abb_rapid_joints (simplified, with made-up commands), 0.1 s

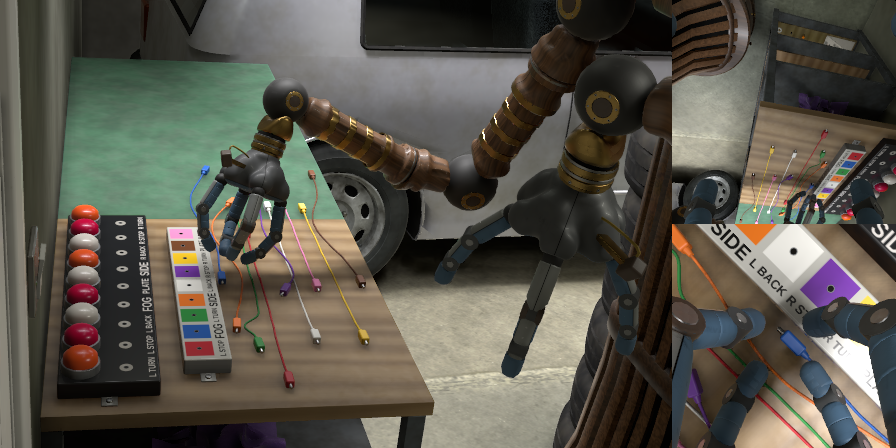R joints 71 24 -66 111 44 -94 102, 661 -295 67, 35 35 -87, 6 -93 -36, 48, tips 0 -34 179, 34 0 178, 0 34 178, -34 0 178. L joints 98 97 -84 143 -75 78 102, 395 368 322, 5 -20 -98, 53 83 -15, 195, tips 0 110 179, 110 0 179, 0 -110 179, -110 0 179. Torso joints 452. Base. Camera 892 1336 885, -23 -88 -42, -97 21 10
T_ROB_R: MoveAbsJ [71.4,24.1,-66.4,111.0,43.8,-94.4,101.7], v10, fine, tool0;
T_ROB_R: g_MoveTo 48.0;
T_ROB_R: Set_thumb [0.0,-34.0,178.9];
T_ROB_R: Set_index [33.5,0.0,178.5];
T_ROB_R: Set_middle [0.0,33.6,178.5];
T_ROB_R: Set_ring [-33.5,0.0,178.5];
T_ROB_L: MoveAbsJ [98.3,97.2,-84.2,143.0,-74.7,77.6,102.2], v10, fine, tool0;
T_ROB_L: g_MoveTo 195.4;
T_ROB_L: Set_thumb [0.0,109.8,178.8];
T_ROB_L: Set_index [109.8,0.0,178.8];
T_ROB_L: Set_middle [0.0,-109.8,178.8];
T_ROB_L: Set_ring [-109.8,0.0,178.8];
Set_torso [452.1];
Set_base [0.0,0.0,0.0];

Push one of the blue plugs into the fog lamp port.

T_ROB_R: MoveAbsJ [68.5,24.8,-66.6,109.9,42.7,-92.3,103.9], v200, fine, tool0;
T_ROB_R: g_MoveTo 48.1;
T_ROB_R: Set_thumb [0.0,-33.9,178.4];
T_ROB_R: Set_index [33.8,0.0,178.6];
T_ROB_R: Set_middle [0.0,33.8,178.6];
T_ROB_R: Set_ring [-33.8,0.0,178.6];
T_ROB_L: MoveAbsJ [98.4,97.1,-84.2,143.1,-74.7,77.6,102.2], v10, fine, tool0;
Set_base [-0.1,0.2,0.0];
